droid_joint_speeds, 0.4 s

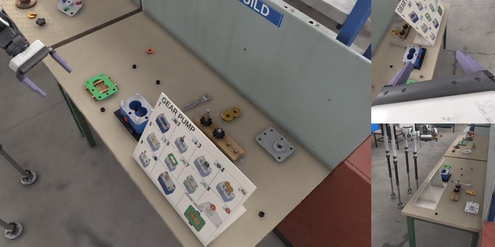R joints -78 89 65 135 98 64 -32, 697 -18 298, 66 -39 -64, -50 -87 1, 110. Torso joints 669. Base. Camera 1056 -669 998, 5 57 -82, 100 -4 3

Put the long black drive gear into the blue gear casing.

[-0.02, 0.02, 0.01, -0.02, -0.02, -0.02, 0.02, 0.00, -0.002, 0.000, 0.000, 0.000]
